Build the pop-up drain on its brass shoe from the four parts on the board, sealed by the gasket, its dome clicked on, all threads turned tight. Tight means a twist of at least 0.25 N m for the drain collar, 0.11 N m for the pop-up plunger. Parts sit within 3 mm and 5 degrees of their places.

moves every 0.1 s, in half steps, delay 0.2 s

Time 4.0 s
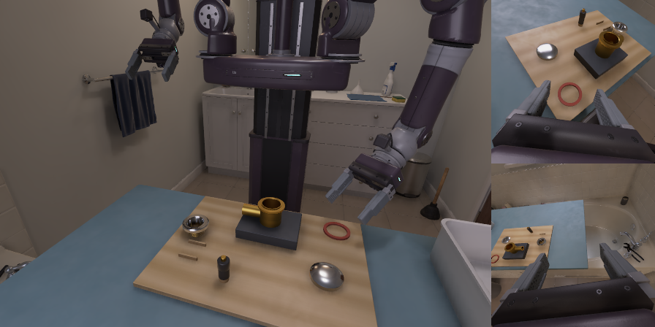C525 R429521434485558420401497516094e442418480 L552583368434565463451499587080e591476389

hold
hold
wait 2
L501498501
hold
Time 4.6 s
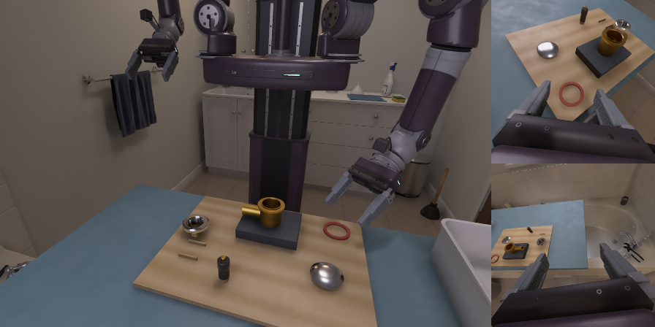C525 R428521434485558420401497517094e442418480 L552583368434566463451500587080e591477389

hold
L500498500
hold
L500500500
L497506500
L493514499
L487524496
L483528492
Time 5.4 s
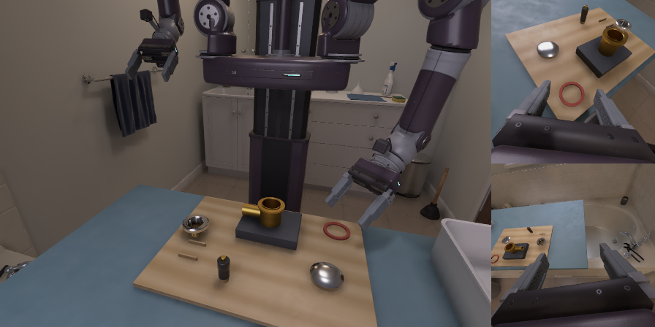C525 R428521434485558420401497517094e442418480 L551585368434566463451500587080e590478388

L484526494
L488520495
L491514498
L496510499
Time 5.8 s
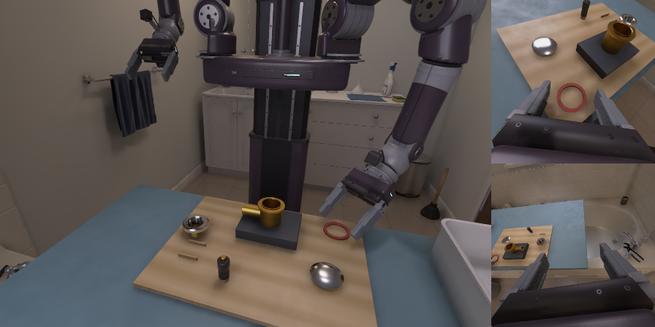C525 R428521434485558420401497517094e442418480 L548591366434566463451500587080e587484387

hold
hold
hold
L499498501500500500473
hold
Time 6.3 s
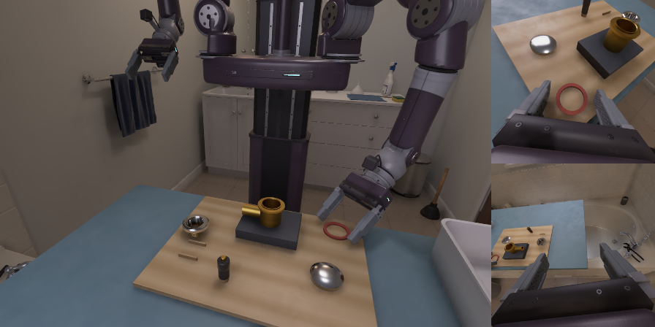C525 R428521434485558420401497517094e442418480 L547592366434566463451500587080e586486386

hold
hold
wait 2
L500486500
L497468500
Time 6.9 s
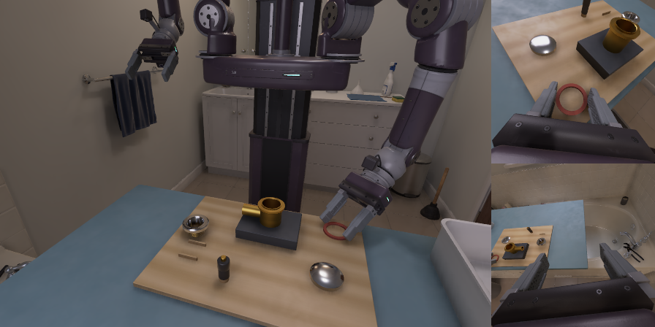C525 R428521434485558420401497517094e442418480 L547592366434566463451500587057e586486386

L483446501
L465428503500502500500
L441424503499504501500
L418430501499506501500
